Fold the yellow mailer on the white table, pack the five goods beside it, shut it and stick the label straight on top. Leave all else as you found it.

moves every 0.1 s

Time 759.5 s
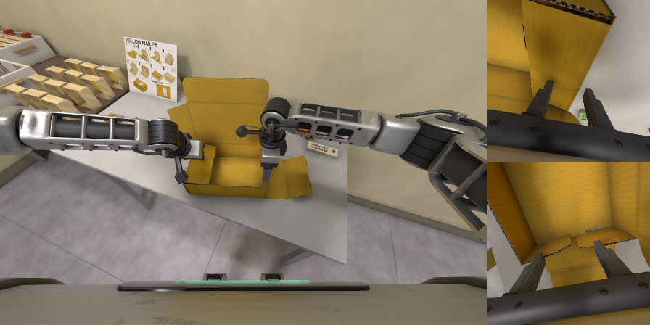C555 R517617326500600500510500600078e581554295 L456616337503590543400500507048e392538290 E500554

L502530501
L500529501
L499525501e506509503
L498521501
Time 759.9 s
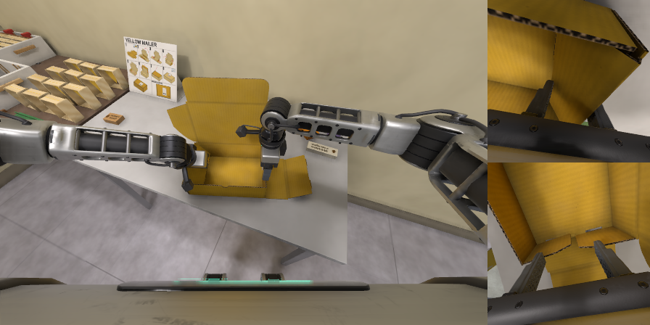C555 R517617326500600500510500600077e581554295 L457627337503591542400500507048e396544292 E500554

L498512501
L499505501
hold
hold
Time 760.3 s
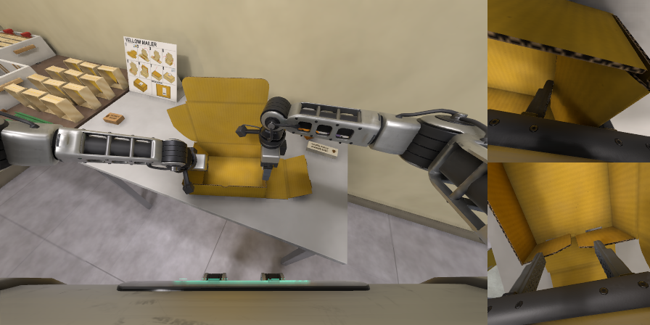C555 R517616326500600500510500600077e581554295 L457630337503591542400500507048e396545292 E500554

L493501502500500500460
L488502502500500500460
L488502502500500501460
L496501502500501500490
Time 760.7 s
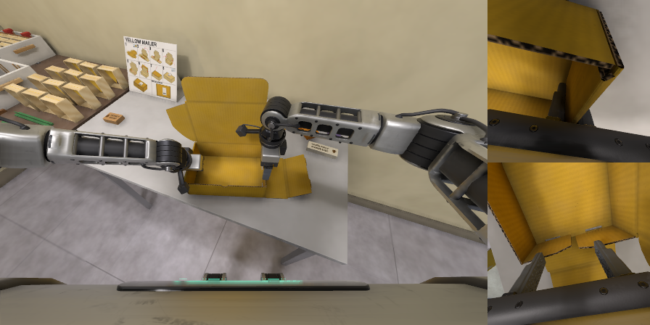C555 R517616326500600501510499599078e582554295 L453630337503591542400500507010e394544290 E500554

L500501502500500500495
L500501502500500500494
L500501502500500500495
hold
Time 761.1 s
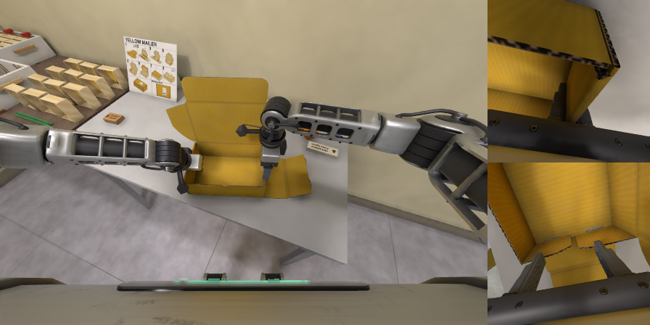C555 R517617326500600500510500600078e581554295 L452630337503591542400500507009e394544290 E500554

hold
hold
L499505501500500500508
L497509501
